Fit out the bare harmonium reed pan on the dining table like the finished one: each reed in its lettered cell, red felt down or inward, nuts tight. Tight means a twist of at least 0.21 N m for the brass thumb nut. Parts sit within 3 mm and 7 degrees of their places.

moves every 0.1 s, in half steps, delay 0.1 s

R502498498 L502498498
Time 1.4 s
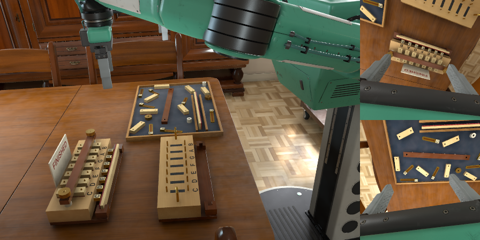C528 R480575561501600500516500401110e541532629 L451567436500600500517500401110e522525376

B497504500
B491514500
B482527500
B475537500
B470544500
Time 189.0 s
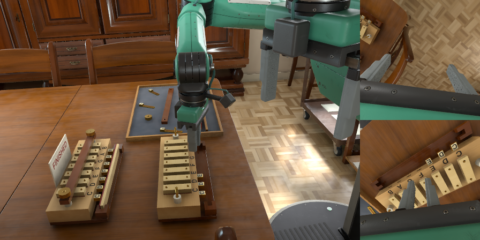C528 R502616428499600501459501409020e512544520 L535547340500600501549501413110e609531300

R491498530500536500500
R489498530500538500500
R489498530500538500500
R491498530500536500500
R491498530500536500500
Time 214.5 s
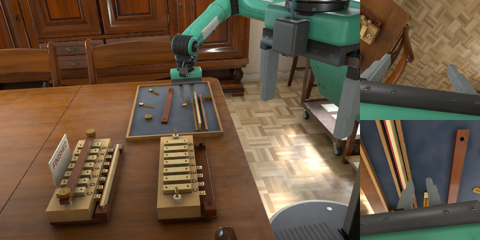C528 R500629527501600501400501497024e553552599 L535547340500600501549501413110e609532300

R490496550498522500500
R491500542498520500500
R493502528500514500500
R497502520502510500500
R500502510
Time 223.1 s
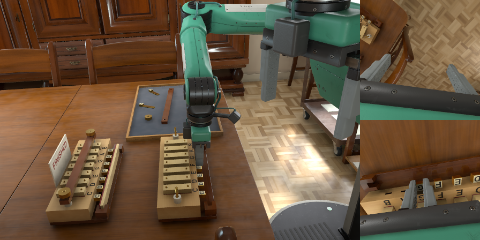C528 R506635436496600501502501400016e511552524 L535547340500600501549501413110e609533300

hold
hold
R502492502
R502480502
R502462502
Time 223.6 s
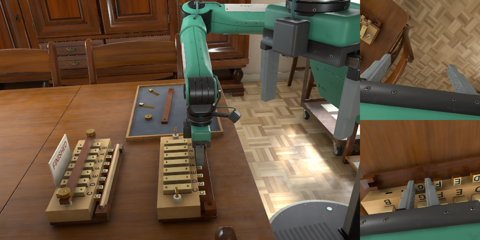C528 R506633436496600501502501400020e512551524 L535548340500600501549501413110e609533300

R502448504
R498434510500508500500
R491422522500518500500
R487432532500528500500
R485454538498534500500
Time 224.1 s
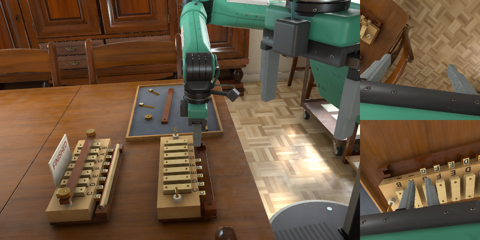C528 R504616439496600501489501401020e513542530 L535547340500600501549501413110e609533300

R483476541500536498500
R483490543500538498500
R483500541500538500500e507494532
R483504541500536500500e507496530
R483502541498536500500e507500530
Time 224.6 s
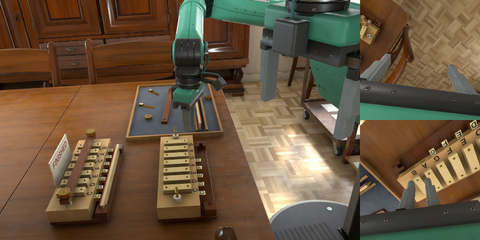C528 R499613449497600502459501409020e515540537 L535547340500600501549501413110e609533300

R483504543498538500500
R483504541500538500500
R483504541500538500500
R481504541500536500500
R481504541500536500500
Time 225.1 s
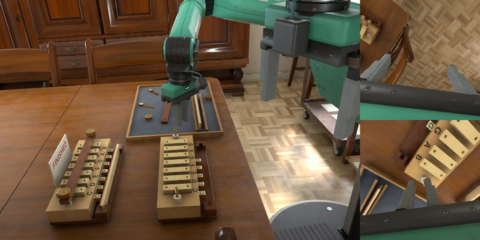C528 R493615461498600503427500432020e518541548 L535548340500600501549501413110e609533300

R483504541498538500500
R483504541498538500500
R483504541500536500500
R483504541500536500500
R483504541500538500500e511500526
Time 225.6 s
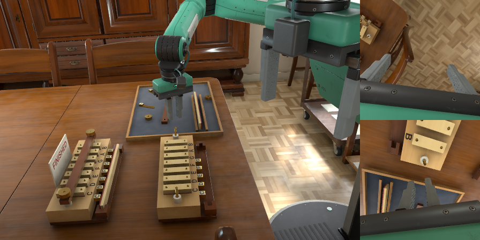C528 R488616472499600502408500461020e520542556 L535547340500600501549501413110e609533300

R483504541500538500500e511498524
R483504541500536500500e511500524
R483506541498536500500
R481504541498538500500
R483504541500538500500
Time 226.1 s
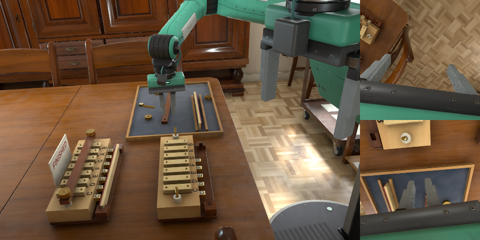C528 R483618483500600502400500496020e524542563 L535547340500600501549501413110e609533300

R483504541500536500500
R483504539500536502500
R481504541500538502500
R483504541500538500500
R483506541500538500500
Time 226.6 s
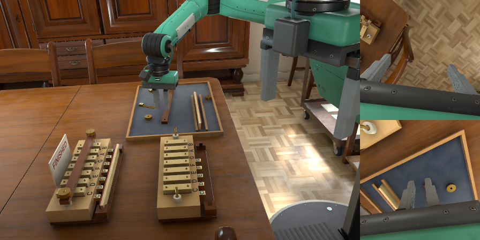C528 R478619494500600502405500531020e527544569 L535547340500600501549501413110e609533300

R483506539498536500500e510498514
R483504539498536500500e510498514
R481502541500538502500
R483504541500538502500
R483504541500538500500
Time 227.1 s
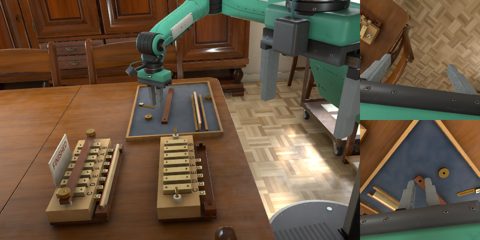C528 R473621504500600501420500560020e529544573 L535547340500600501549501413110e609533300

R483504539500536500500
R481504539500536500500
R483504541500536500500
R483504541500538502500
R483504541500538502500
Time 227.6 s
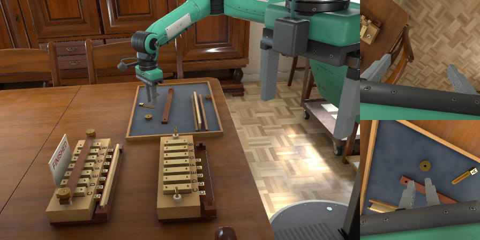C528 R468623515501600501445500584020e532546577 L535547340500600501549501413110e609533300

R481504539500536500500
R481504539500536500500
R483504539500538500500
R483502541500538502500e502496502
R483502539500536502500e502498502
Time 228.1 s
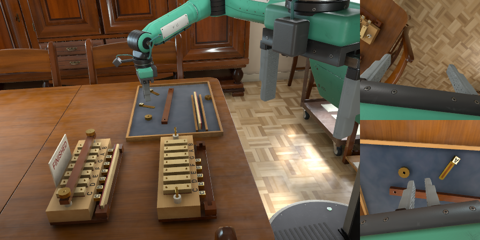C528 R462624527500600500482500598020e534547580 L535547341500600501549501413110e609533300

R483502539500536500500
R483506541500538500500
R483506541500538500500
R483506539500536500500
R483506539500536502500
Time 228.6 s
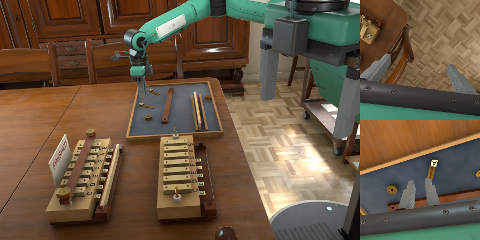C528 R457626537501600500513500599020e535548582 L535547341500600501549501413110e609533300

R483508539502536502500
R485510534502532500500
R489510522500522500500
R496510514500514500500
R500508508
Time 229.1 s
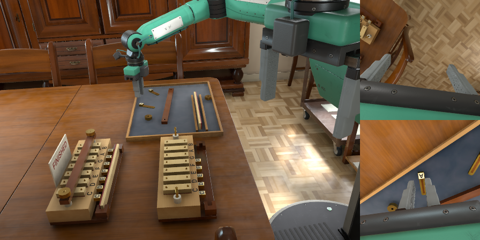C528 R453629545501600501541499591020e535550582 L535547341500600501549501413110e609533300

R500504504500502500500
hold
hold
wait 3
R504498498
hold
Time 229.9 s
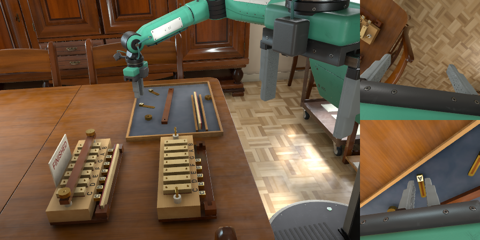C528 R452630546501600501542499591020e535550582 L535547341500600501549501413110e609533300

hold
hold
R502510500e492498494 Le500492498
R502522500
R500530498
R502534500
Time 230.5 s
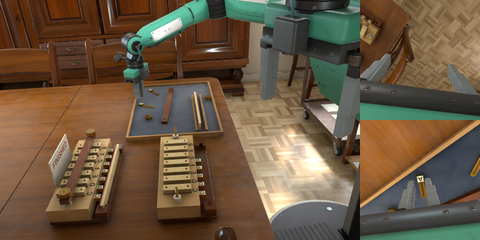C528 R453632545501600501542499591020e534550581 L535547341500600501549501413110e609531299

R500528500
R502520502
R502512500
R502506500
hold
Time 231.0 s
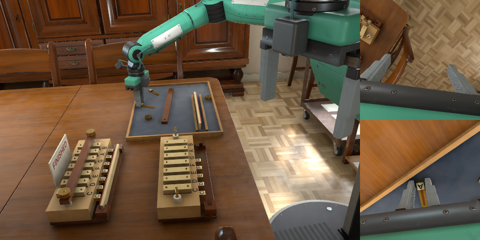C528 R453640545501600501542499591020e533554580 L535547341500600501549501413110e609532299

hold
R502498500500500500480
hold
hold
hold
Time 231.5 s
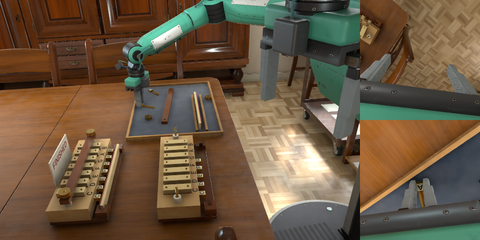C528 R453640545501600501542499591013e533554580 L535547341500600501549501413110e609532299

R502496500
R502486500
R504472498500498502500
R510466490500488502500
R517466481500478500500
R523476471500470498500
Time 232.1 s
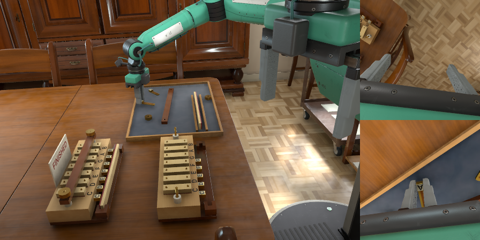C528 R453636544500600501538499592013e534552581 L535547341500600501549501413110e609532299

R525482463500464500500
R527490463500462500500
R527492465500462500500
R527494465500464500500e500492498
R527494463500464500500e496488494
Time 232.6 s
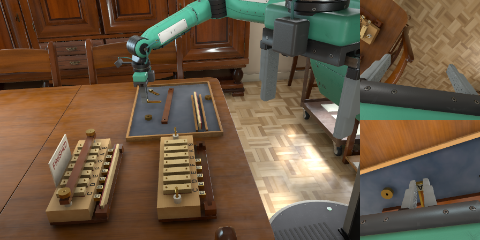C528 R460632535500600501506499600013e535550582 L535547340500600501549501413110e609532299

R527494463500462500500
R527494463500462500500
R527494465498464500500
R527494463498464500500
R527494463500462500500
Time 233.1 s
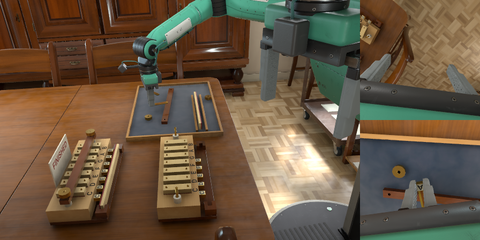C528 R466630525499600501472499596013e535548582 L535547340500600501549501413110e609532299

R527494463500462500500
R527494465500464500500
R527494465500462500500
R527494465500462500500
R527494465500464500500
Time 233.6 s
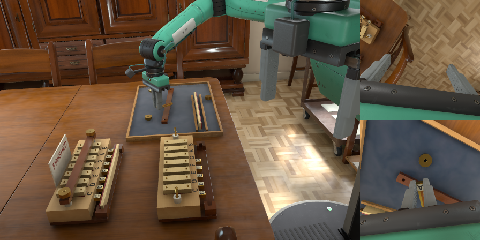C528 R473629515499600500440499580013e534548581 L535547340500600501549501413110e609532299

R527496463500464500500
R527494463500462500500e489492484
R527494463500462500500
R527494465500464500500
R527494465500464500500
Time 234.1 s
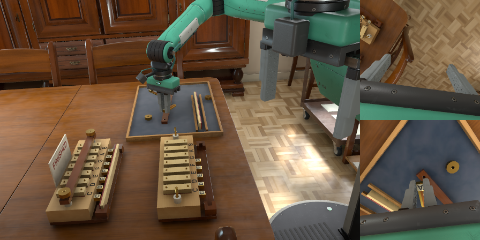C528 R480628505499600500416499553013e532546578 L535547340500600501549501413110e609532300

R527494465500462500500
R527494465500462500500
R527494465500464500500
R527494465500464500500
R527496465500462498500e485492475
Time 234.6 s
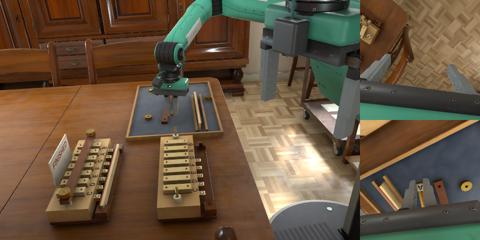C528 R487627495499600500402499521013e529546574 L535547340500600501549501413110e609532300

R527496465500462498500
R527494463500464500500
R527494465498464500500
R527494465498464500500
R527494465500462500500
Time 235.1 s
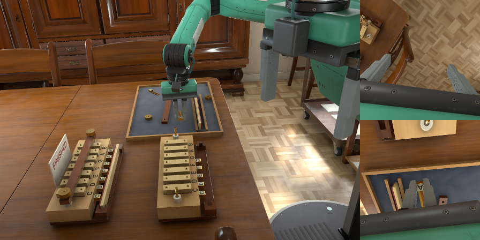C528 R495626484500600499402500482013e525545567 L535547340500600501549501413110e609532300

R527494465500462500500
R527494465500462500500
R527496465500464500500
R527496465500464500500
R527494465500462500500e485494465
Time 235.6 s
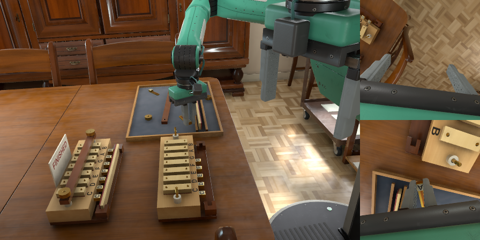C528 R501625475500600500412500452013e522544562 L535547340500600501549501413110e609532300

R527494465500462500500
R527494465500462500500
R527496465500464500500
R527494465500464500500
R527494465500462500500
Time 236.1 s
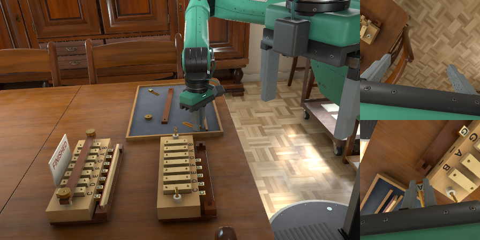C528 R509624463501600500437501422013e518543551 L535547340500600501549501413110e609532300

R527494465498462500500
R527496465498464500500
R527496467500464500500e489496460
R527496467500462500500
R527496465500464500500
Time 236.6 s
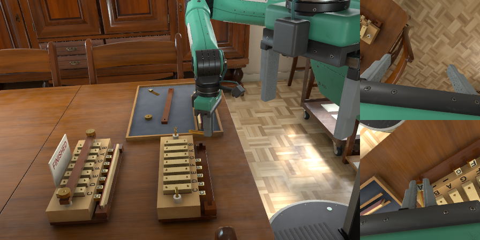C528 R516623454501600500468501405013e515543542 L535547340500600501549501413110e609532300

R527498465500464500500
R525500469500466500500
R521504477500474500500
R515506484500482500500
R508506492500488502500
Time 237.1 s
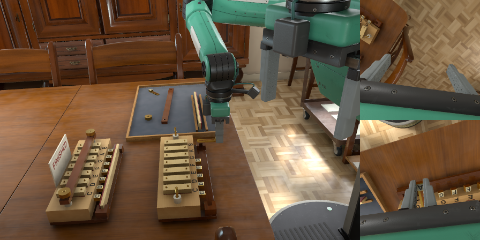C528 R522624445501600501498501400013e513544533 L535548340500600501549501413110e609532300

R504506498
hold
hold
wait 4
R500500504
hold
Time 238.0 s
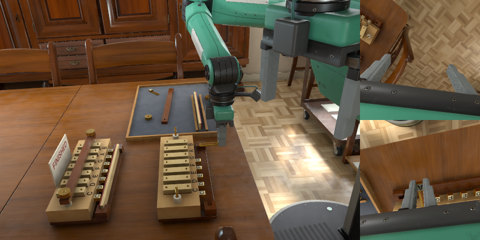C528 R522625444500600501501501400013e513544533 L535547340500600501549501413110e609532300

hold
hold
R502510502
R500522502
R500532502
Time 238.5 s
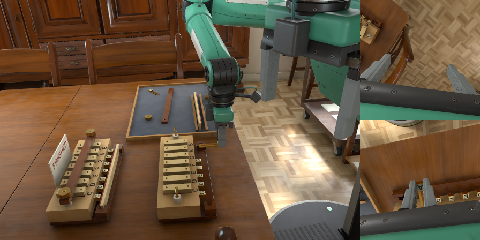C528 R522628444500600501501501400013e513546532 L535547340500600501549501413110e609532300

R500534500
R496528502
R490518502
R484508501e500504498
R476502501e500496498
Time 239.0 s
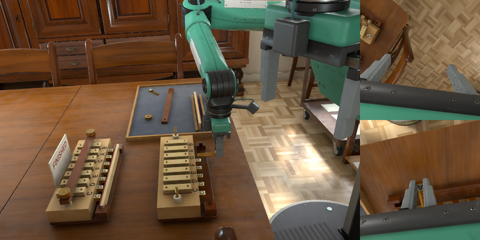C528 R520634444500600501501501400013e512550532 L535547340500600501549501413110e609532300

R468498501
R462498501
R460500501
R458498501
R466500501
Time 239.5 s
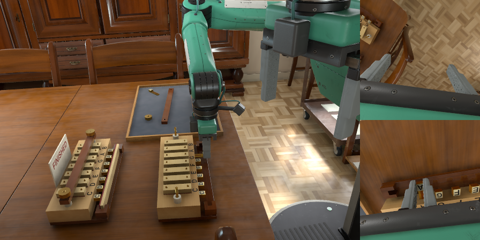C528 R510634444500600501501501400013e512550532 L535547340500600501549501413110e609532300

R476500501
R486500502
R492500502
hold
hold
hold
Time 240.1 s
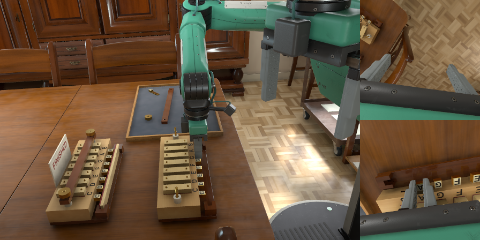C528 R505635444500600501501501400013e512551532 L535547340500600501549501413110e609532300

R498500502500500502510
R498500502500500502507
hold
hold
R502490502
R502476502
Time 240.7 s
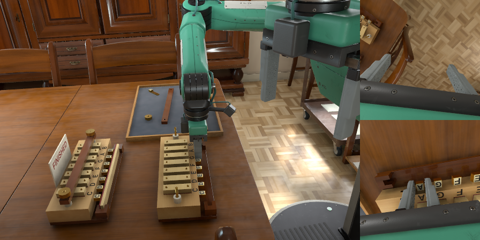C528 R505635444500600501501501400020e512550532 L535548340500600501549501413110e609532300

R500462504498502500500
R500454510500506500500
R495456522500516500504
R491466534500528500500
R489480544500534500500
